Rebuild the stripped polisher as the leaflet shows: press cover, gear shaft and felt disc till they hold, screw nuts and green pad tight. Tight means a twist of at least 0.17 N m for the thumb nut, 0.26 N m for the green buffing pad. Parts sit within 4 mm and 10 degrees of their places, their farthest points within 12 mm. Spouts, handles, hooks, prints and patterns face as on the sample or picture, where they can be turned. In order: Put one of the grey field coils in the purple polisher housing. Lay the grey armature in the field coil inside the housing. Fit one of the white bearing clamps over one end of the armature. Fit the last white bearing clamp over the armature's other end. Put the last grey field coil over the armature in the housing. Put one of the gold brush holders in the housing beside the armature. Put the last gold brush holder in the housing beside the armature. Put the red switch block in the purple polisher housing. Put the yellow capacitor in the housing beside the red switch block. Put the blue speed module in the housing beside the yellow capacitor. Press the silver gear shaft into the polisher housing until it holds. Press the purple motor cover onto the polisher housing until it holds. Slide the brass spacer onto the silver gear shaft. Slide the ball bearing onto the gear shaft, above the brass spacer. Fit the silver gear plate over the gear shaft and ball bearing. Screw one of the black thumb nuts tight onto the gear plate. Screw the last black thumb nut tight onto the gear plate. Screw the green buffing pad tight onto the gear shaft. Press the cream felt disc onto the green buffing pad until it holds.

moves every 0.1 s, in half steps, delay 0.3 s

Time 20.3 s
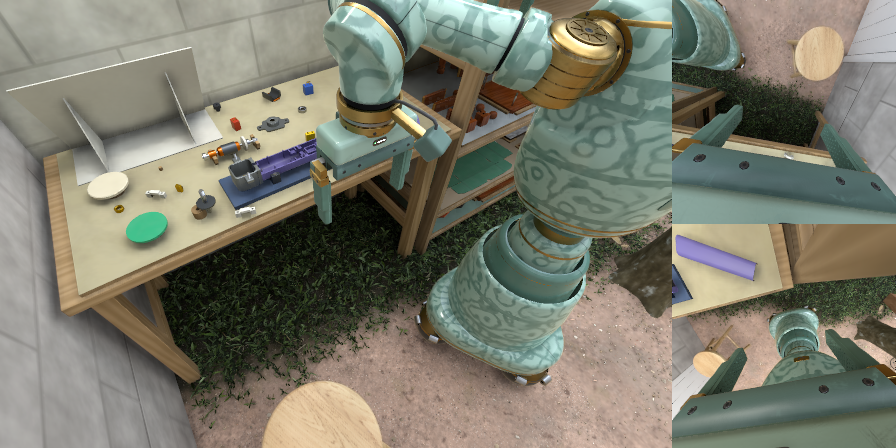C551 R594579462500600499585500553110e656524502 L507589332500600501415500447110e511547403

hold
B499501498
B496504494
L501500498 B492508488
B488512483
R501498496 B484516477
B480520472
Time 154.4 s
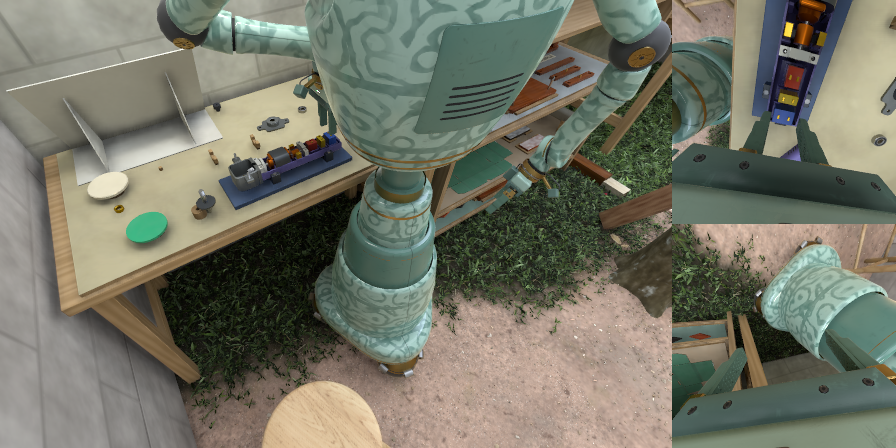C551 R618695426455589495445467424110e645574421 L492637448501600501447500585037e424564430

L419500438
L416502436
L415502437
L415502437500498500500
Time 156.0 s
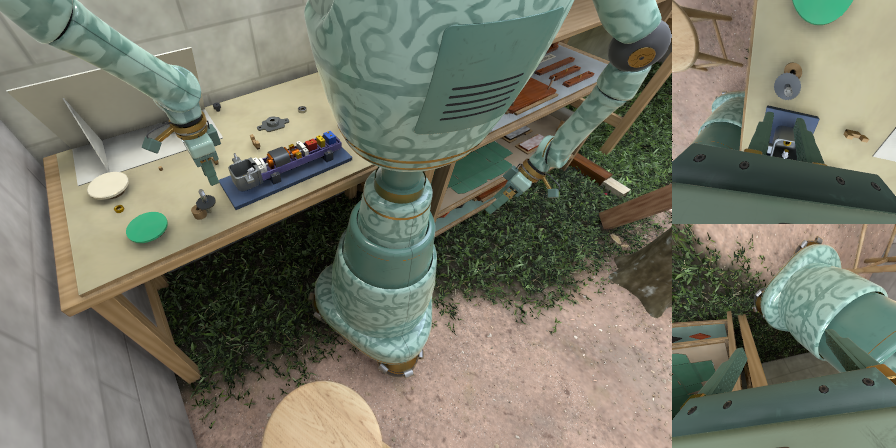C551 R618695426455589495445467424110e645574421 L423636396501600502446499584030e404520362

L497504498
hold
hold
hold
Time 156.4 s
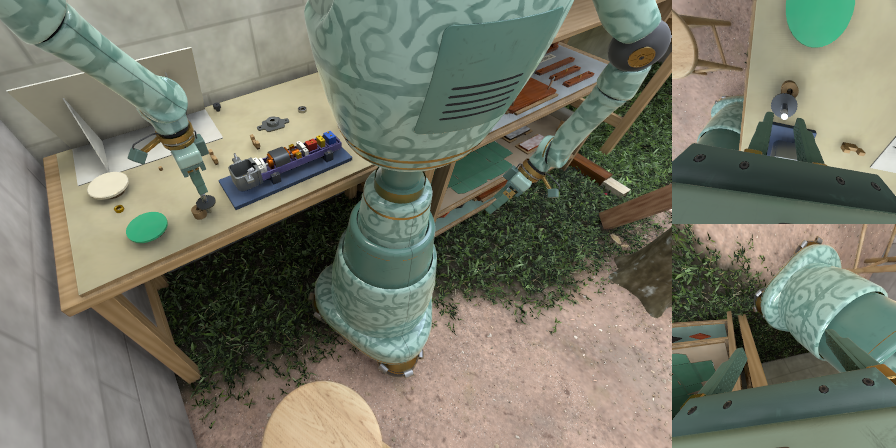C551 R618695426455589495445467424110e645574421 L418639393501600502446499584030e405519361

L500506500
L500516500
L498530499
L498540499
L497538498
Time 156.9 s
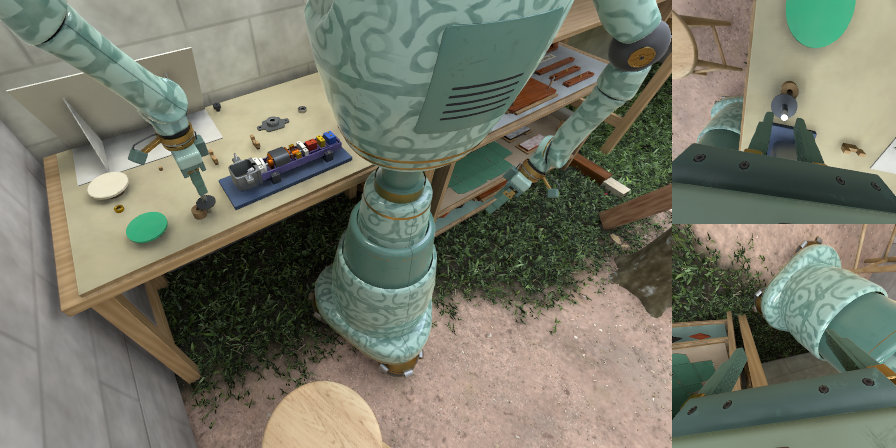C551 R618695426455589495445467424110e645574421 L418639393501600502446499584030e404520362

L498528499
L500516500499498502500
L500508500
L498504499
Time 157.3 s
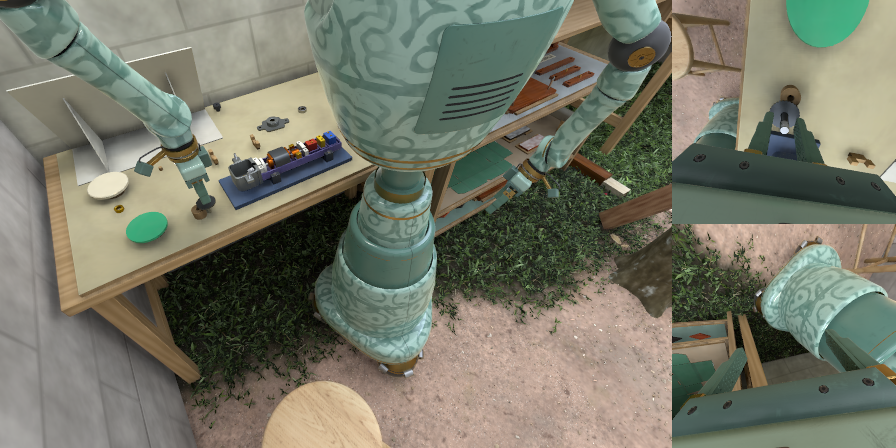C551 R618695426455589495445467424110e645574421 L418647393501600502446499584030e403526366

hold
hold
L500498500500500500470
hold
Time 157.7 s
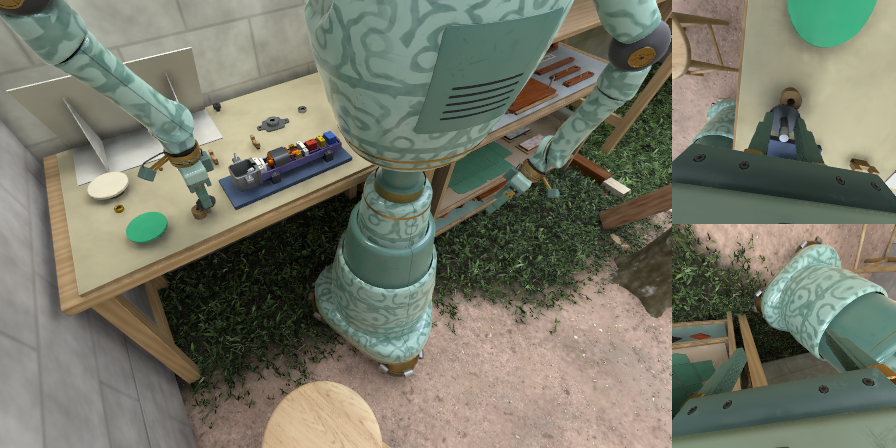C551 R618695426455589495445467424110e645574421 L417650393500600501446499584030e402528368

hold
hold
hold
L502492501
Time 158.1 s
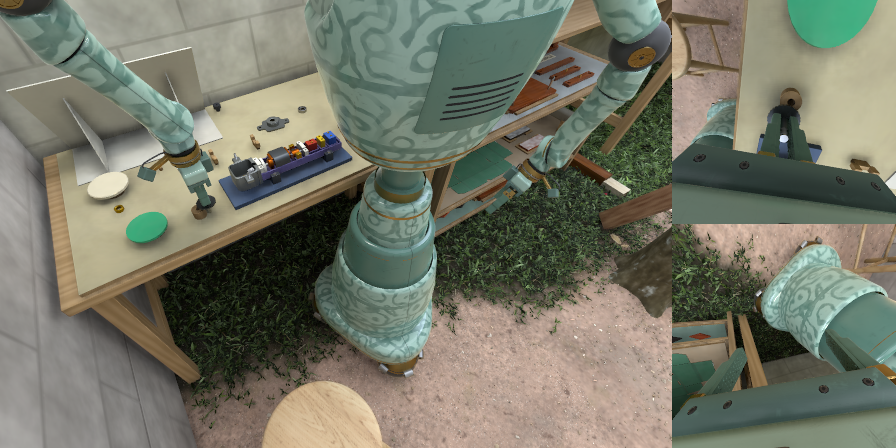C551 R618695426455589495445467424110e645574421 L417650393500600501446499584011e402528368

L502482501
L500464500
L502450501
L508442509498504499500e512464461
L518440519500506497500
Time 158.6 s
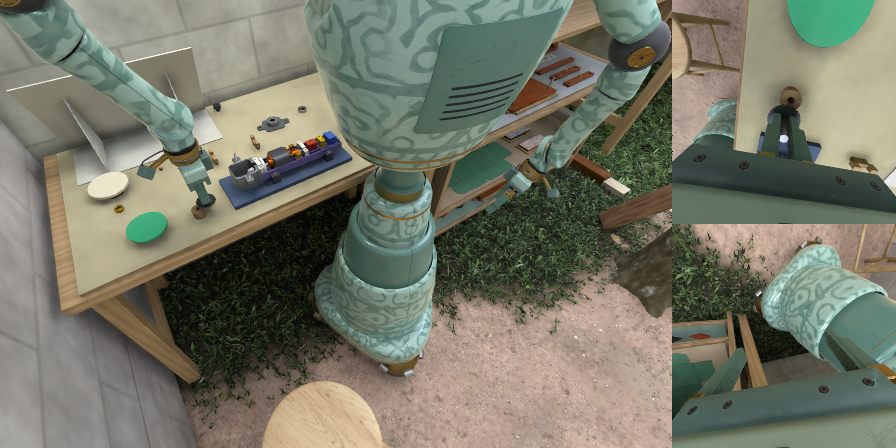C551 R618695426455589495445467424110e645574421 L417648393500600501446499584011e403527367

L531446531501510498500
L543456543500516500500
L553470556500520500500
L558482562500520500500
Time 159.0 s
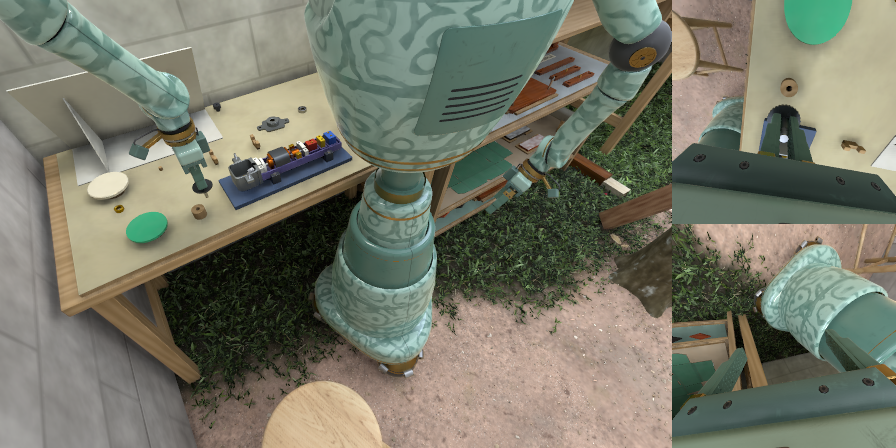C551 R618695426455589495445467423110e646574421 L419636395501600501448500585011e405519360

L555492557500520500500
L549500548500516500500
L535506534501512498500
L521508521501508498500
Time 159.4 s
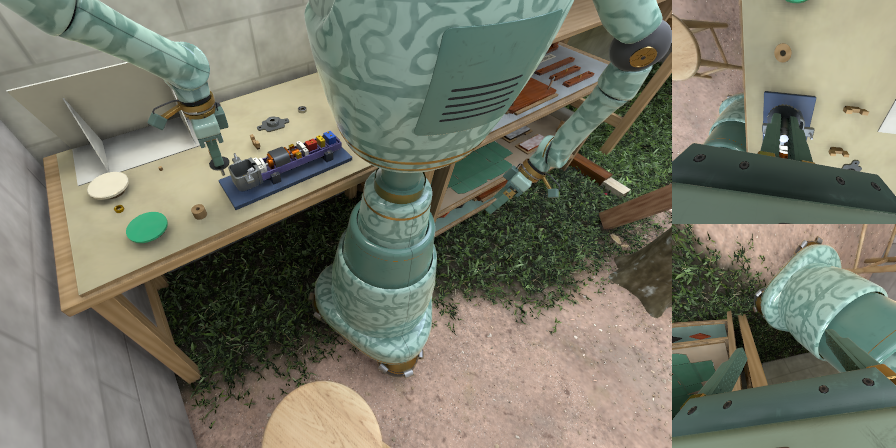C551 R618695426455589495445467424110e646574421 L430629406500600501460500592011e404521363

L510508510
L503506502
hold
hold
